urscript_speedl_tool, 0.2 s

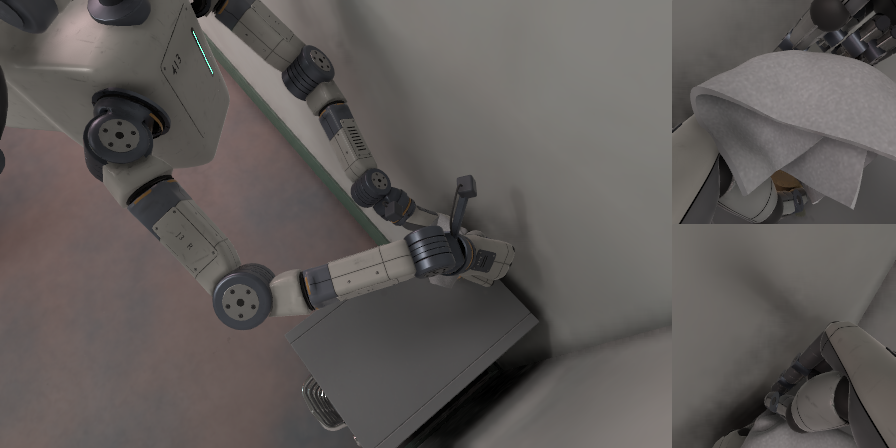R 206 746 274, 8 85 52, 93 12 -35, 0, tips 18 39 124, 17 51 125, 6 45 63, -10 43 56, -22 42 51. L 163 839 255, 24 64 -73, -96 7 -26, 22, tips 15 -21 125, 15 -72 126, 6 -45 63, -10 -43 56, -22 -41 51. Camera 855, -7 92 39, 100 7 0

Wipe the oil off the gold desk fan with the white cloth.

speedl(in_tool([-0.017, -0.049, -0.051, -0.15, 0.23, -0.13]), a=5) # right
rq_move(255) # right
set_thumb([0.000, 0.000, 0.000]) # right
set_index([0.000, 0.000, 0.000]) # right
set_middle([0.000, 0.000, 0.000]) # right
set_ring([0.000, 0.000, 0.000]) # right
set_little([0.000, 0.000, 0.000]) # right
speedl(in_tool([0.000, 0.000, 0.000, 0.00, 0.00, 0.00]), a=5) # left
rq_move(236) # left
set_thumb([0.000, 0.000, 0.000]) # left
set_index([0.000, 0.000, 0.000]) # left
set_middle([0.000, 0.000, 0.000]) # left
set_ring([0.000, 0.000, 0.000]) # left
set_little([0.000, 0.000, 0.000]) # left
